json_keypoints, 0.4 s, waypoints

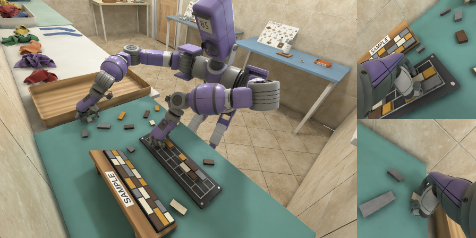R 620 -398 4, 0 0 -100, 89 -45 0, 9, tips 17 29 107, 18 63 108, 7 44 74, -10 41 66. L 532 -28 19, -10 3 -99, -96 25 10, 11, tips 17 -28 107, 18 -63 108, 7 -45 63, -10 -43 56. Base. Camera 954 277 605, -67 -37 -64, -55 83 10
{"right": {"points": [619.3, -397.4, 124.3, 606.8, -391.0, 4.2, 632.8, -404.1, 4.3], "thumb": [17.2, 29.1, 106.7], "index": [17.8, 62.6, 108.1], "middle": [6.5, 43.8, 73.8], "ring": [-10.2, 40.5, 65.6]}, "left": {"points": [543.8, -31.9, 138.5, 517.1, -24.4, 20.7, 546.7, -32.1, 17.5], "thumb": [17.4, -28.3, 107.1], "index": [17.8, -63.1, 107.9], "middle": [6.6, -44.8, 62.8], "ring": [-10.1, -42.9, 55.5]}, "base": [0.0, 0.0, 0.000]}

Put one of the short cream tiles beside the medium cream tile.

{"right": {"points": [619.3, -397.4, 124.1, 610.9, -393.0, 4.1, 628.7, -402.1, 4.1], "thumb": [18.2, 33.3, 104.3], "index": [18.8, 57.9, 105.8], "middle": [6.6, 43.9, 68.6], "ring": [-10.2, 40.6, 60.4]}, "left": {"points": [543.8, -32.0, 138.4, 515.0, -23.8, 20.8, 548.8, -32.6, 17.2], "thumb": [17.4, -25.3, 107.1], "index": [17.8, -67.6, 107.9], "middle": [6.6, -43.8, 68.3], "ring": [-10.1, -41.4, 60.0]}, "base": [-0.1, 0.0, 0.000]}
